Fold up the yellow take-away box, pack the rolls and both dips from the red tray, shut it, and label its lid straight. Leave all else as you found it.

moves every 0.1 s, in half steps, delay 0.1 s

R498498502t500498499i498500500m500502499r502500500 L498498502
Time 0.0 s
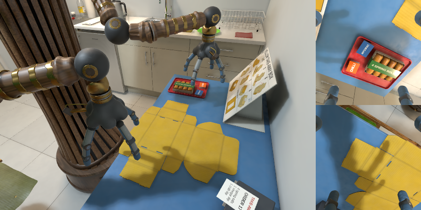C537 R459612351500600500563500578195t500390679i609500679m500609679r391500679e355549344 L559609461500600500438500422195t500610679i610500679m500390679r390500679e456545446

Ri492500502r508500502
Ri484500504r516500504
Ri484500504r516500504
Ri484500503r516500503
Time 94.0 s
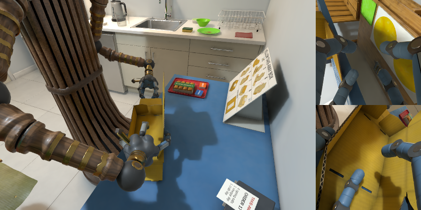C537 R484641378508546589600502490149t500415680i545500679m527583672r476500680e394551335 L481664478499546411429563533064t500541679i542500679m500458679r458500679e384599559

L498468470
L499446484502500500500
L499434490
L497428486502500500500
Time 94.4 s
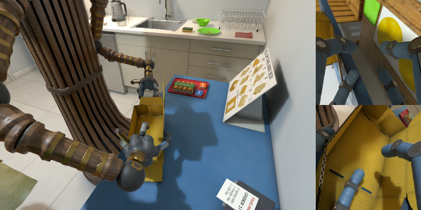C537 R484641378508546589599502490149t500415680i545500679m527583672r476500680e394551335 L481657471499547412430562534063t500541679i542500678m499459679r458500679e383599559

L499428478e494496496
L502432468e503502492
L503440460500500500500i501499501e511506493
L503446452
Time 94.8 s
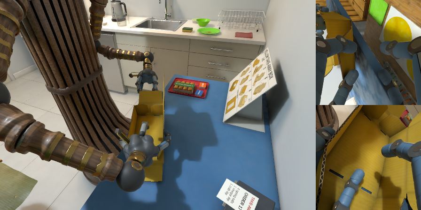C537 R484641378508545589599502490149t500415680i545500679m527583672r476500680e394551335 L481644466499548412430562534064t500541679i542501678m500458679r458500679e382598559

L506452446502500500500
L508460438i500498500
L508468434i499498500
L506478432500500500500
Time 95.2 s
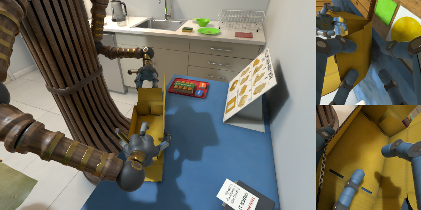C537 R484641378508546589599502490150t500415680i545500679m527584672r476500680e394551335 L482634454499549413430561536064t500541679i542501679m500458679r458500679e387601557

L506486432502500500500
L504496434504500498500
L502504438506500498500
L499508452516500499500i501500500
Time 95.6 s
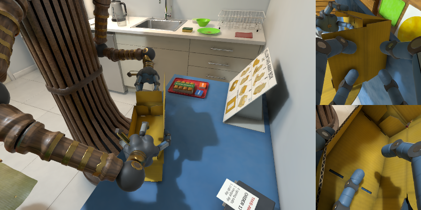C537 R484641378508546589599502490150t500415680i545500679m527584672r476500680e393551335 L484631437499551414430561538064t500541679i541499679m500458679r458500679e398605553

L498506464526498500500
L500506474534498500500
L499506478536500498500i502500501
L499506484538500498500i503500501
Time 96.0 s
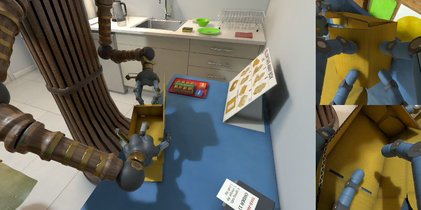C537 R484641378508546589599502490150t500415680i545500679m527584672r476500680e394551335 L484633430499565424430554547063t500541679i541500678m500459678r458500679e406608550

L499506488540500501500
L499506492540500501500
L499508492538500500500
L499510492538500500500
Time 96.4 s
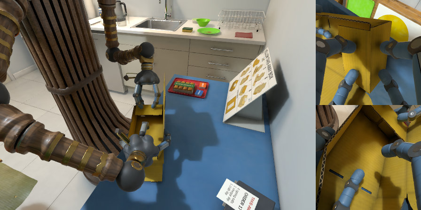C537 R484641378508546589599502490150t500415680i545500679m527584671r476500680e393551335 L484634427500583445430539560064t500541679i543500679m501458678r458500679e422610543

L499512492540500501500m499499501
L498514494540500501500
L498514494538500500500
L498518496536500500500i499501501
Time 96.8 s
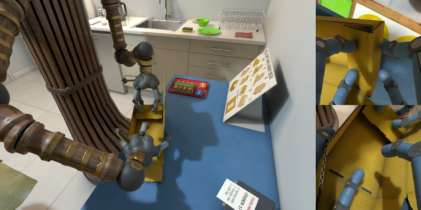C537 R484641378508546589599502490149t500415680i545500679m527584671r476500680e393551335 L484637426500595470430522568065t500541679i543500679m501457679r458500679e439609532

L498522496534500502500i499501500m498501500
L500530498530500502500
Rt500500498r499501498 L500532500522502501500m498502500
Rt500498497r496501499 L498522502512500501500i499500500
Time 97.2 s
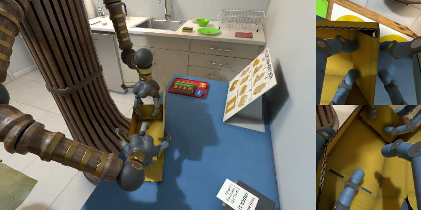C537 R484641378508545589599502490149t500415680i545500679m527584672r476500680e393551335 L484642425500600495430504571065t500541679i543500679m501457679r458500679e451606522

Rt500496496r494501499 L498506502
Rt500495498r491502501
Rt500501501r490502503 Lm499502500
Rt500504502r489502505 Lt500497500i496500500r503500500
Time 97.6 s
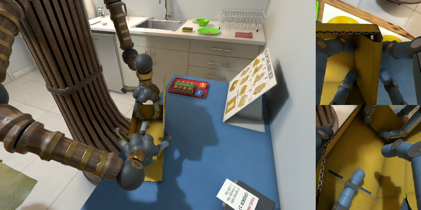C537 R484641379509546589599502490153t500411676i545500679m526584672r477500676e393551335 L484645425500600500430500571065t500541679i542500679m500457680r458500679e453605520

L502500500500502500500t500495500i494500500m500502499r505500500
L502500498t500495500i498500500r505500500
L502500500500502500500t500495500i500500499r505500500
Lt500495500r505500500
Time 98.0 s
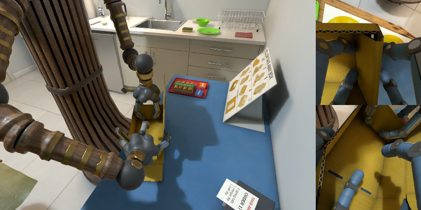C537 R484641379509546589599502490150t500414678i545500679m526584672r474500679e393551335 L484645425500600500430500572058t500537679i540500680m500459679r463500679e454605520

L500498506t500501500r505500500
L500498506t500501500r505500500
Lt500490496i486501495m500513495r512500494
L500500504t500480491i473501488m499526489r524500487
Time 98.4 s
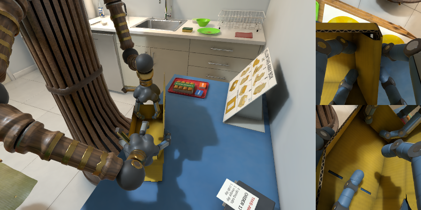C537 R484641379508546589599502490150t500414678i545500679m526584672r474500679e393551335 L484645425500600500431500572058t500536679i541499679m501459679r467500679e453605520

L500500506t500475487i465501481m499534482r532499480
Lt500482490i477501488m499522489r526498484
Rt500501501r502500499 L498498502i485503493m497514493r521497488
Rt500501502r504499499 L498496500t500489494i493504498m497507498r517497491
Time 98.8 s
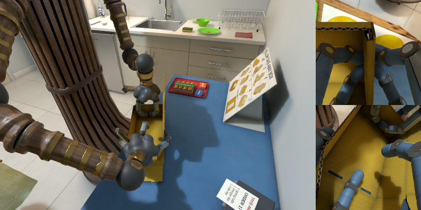C537 R484641378508546588599502490150t500414678i545500679m526583672r474501679e393551335 L484645426500600500431499572014t500518671i516498668m502484668r485503670e453605521

Rt500501503r504498499 Lt500490495
Rt500500502 L500498502t500490495i493505497m496506498
Rr500498500
Rt500500499r496499501 L498496504i492506496m495507497
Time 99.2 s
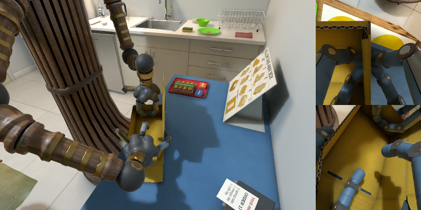C537 R484641378508546589599501490151t500413681i545500679m527583671r478499678e393551335 L484645426500600501431499572012t500516672i516498669m502484669r486503671e453605521

L498496504
L500498504t500490494i492507496m494507496r515496490
Rt500505498r495503501
Rt500506498r493505502 L500498506
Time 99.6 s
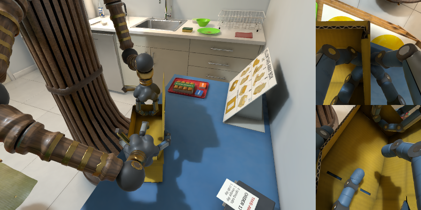C537 R484641378509545589599501490151t500412679i545500679m527583672r477498678e393551335 L484645427500600500431500572011t500515672i516498670m502484670r487503671e452605521

Rt500505498r491506503 L500500506t500495496i499508500m493500500r509495494
Rt500503500r490505503 Lt500496497i500509501m493499501r508495495
Rt500501501r489502503 Lt500493495i496509498m493503498r511495492
Rt500501503r490500502 Lt500491494i492509496m492507496r514496490
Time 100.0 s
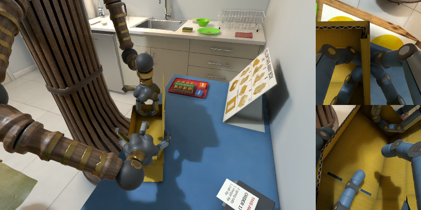C537 R484641379509546589599502489150t500414678i545500679m526584672r475503679e393551335 L484645427500600500431500572013t500515671i517498671m502483671r487502671e452606521

Lt500490494i491509495m493509495r516496489
Lt500490494i491510495m492508495
Lr516495489
hold
L500500504t500490493i491511495
L500504504m491508495
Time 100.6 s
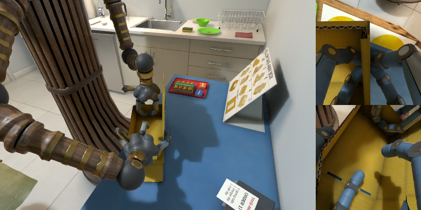C537 R484641379508546589599502490150t500414680i545500679m526583672r474502679e393551335 L484645427500600500431500572011t500514671i517498671m502483670r487502671e452606521

L500508504i492511495
L500510504i492512495
L500510502r516494488
L498514502m490507496
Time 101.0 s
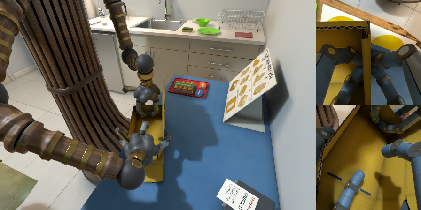C537 R484641379508546588599502490150t500414680i545500679m526583672r474502679e393551335 L484646427500600500431500572011t500514671i517498670m502484670r487502671e452606522

L498518504i492512496
Li492513496
Lt500493496i487502492m498511493r514497491
hold
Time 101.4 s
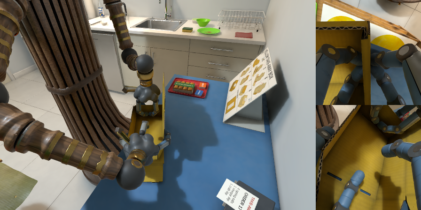C537 R484641379508546588599501490150t500414680i545500679m526583672r474502679e393551335 L484647427500600500431500572011t500514671i517498670m502484670r487503670e451606522

hold
Rt500489499m500508500r506498500 L498514502
Rt500491500m500503502r506497500
Rt500492500r506497500
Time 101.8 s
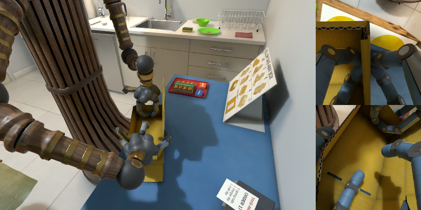C537 R484641378508546588599501490160t500408680i545500679m526588672r476501679e393551335 L484647427500600500431500572010t500514670i516497669m504484669r488503669e452606522

Rt500494500m500498503
R498498504502500500500t500494500m500498503
Rt500494500
R500498502t500494499m500502501
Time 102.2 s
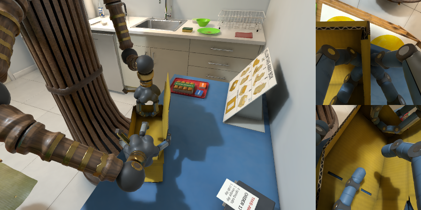C537 R484641379508545589599502490170t500399680i545500679m526589675r480499679e393552336 L484647427500600500431500572010t500514671i516497669m504485668r488503669e451606522

Rt500493499m500506500
Rt500493499m500510499
Rt500493499m490506502
Rt500497499m490502503
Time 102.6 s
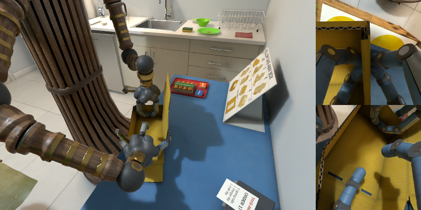C537 R484641378508544589599502490184t500391679i545500679m526595675r481499679e394552336 L484647427500600500431500572010t500514671i516497669m504485669r488503669e451606522

Rm490500503
Rt500501500m490501503
R496498498498502500500t500501500m490502502 L500512502500502500500
R494496494494504502500m489503501 L502510502500506500500
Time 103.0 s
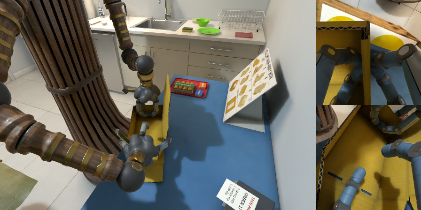C537 R484641378508545589599502490191t500388678i545500679m511599679r481499679e393552335 L484647427500600500431500572010t500514671i516497669m504485668r488503669e451606522

R489496491492508501500m491504500 L508510503500510500500
R485496489492512499500m495505500 L514510503500514500500
R479496489492516499500m498504500e449484489 L518508501500518500500
R475494488492520501500m499505499e441478488 L520508501500520500500
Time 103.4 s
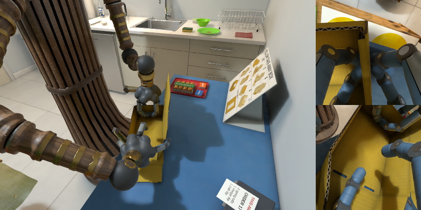C537 R481641376515549586598501482195t500389678i545500679m501604680r481499679e384548333 L486647427500600500438500578009t500514671i516496669m504485668r489504669e453606522

R471494490490522501500m499505499 L524506500500524500500m497509495r512496492
R466496492490524501500m500504499 L526506500500528500500
R464496494490526503500 L526506498500530500500
R460494495490526503500 L526504496500530500500r512495492
